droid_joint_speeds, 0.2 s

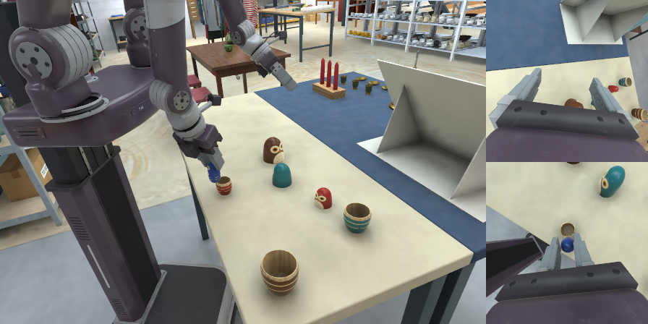R joints -6 18 49 121 130 29 -16, 294 -81 114, 14 39 -91, 94 -34 0, 28. L joints 21 6 58 99 -49 -30 -135, 479 257 195, 66 -15 -73, 12 -95 30, 94. Torso joints 838. Base. Camera 509 -697 487, -19 84 -51, 98 16 -10

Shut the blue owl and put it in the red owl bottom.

[-0.30, 0.08, -0.02, -0.13, 0.15, -0.01, 0.17, 0.77, 0.00, 0.00, 0.00, 0.00, 0.00, 0.00, 0.00, 0.00, 0.000, 0.000, 0.000, 0.00]
